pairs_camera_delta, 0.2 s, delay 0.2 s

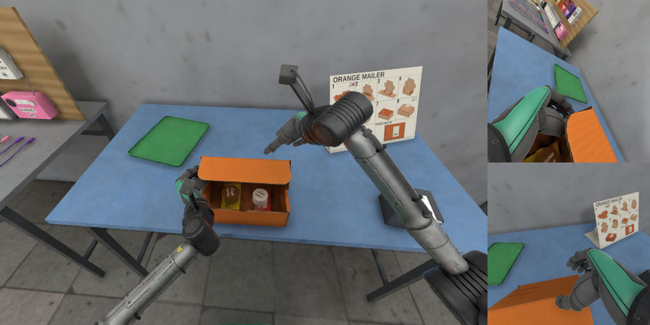R 79 -52 504, -54 40 74, 52 -54 66, 63, tips 15 8 125, 21 86 126, 4 86 126, -12 87 122, -27 88 109. L -113 21 582, 35 -53 77, 93 8 -36, 0, tips 15 -41 123, 21 -54 124, 4 -57 124, -12 -58 122, -27 -56 109. Base. Head 0 43. Camera 585, 0 -70 -71

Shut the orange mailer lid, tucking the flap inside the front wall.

R: position x=-51 y=+5 z=+8 rotation rx=-11.3 ry=-3.4 rz=-20.2 grip=+14 thumb thumb_x=+0 thumb_y=-8 thumb_z=+0 index index_x=+0 index_y=+8 index_z=+0 middle middle_x=+0 middle_y=+9 middle_z=+0 ring ring_x=+0 ring_y=+8 ring_z=+0 little little_x=-1 little_y=+8 little_z=-2 | L: position x=-1 y=+2 z=+2 rotation rx=-0.5 ry=+0.2 rz=-0.1 thumb thumb_x=+4 thumb_y=-17 thumb_z=-7 index index_x=+0 index_y=+3 index_z=-1 middle middle_x=+0 middle_y=+6 middle_z=-3 ring ring_x=+0 ring_y=+3 ring_z=-1 little little_x=+0 little_y=+1 little_z=+0 | base forward=+0 left=+0 turn_left=+0.0
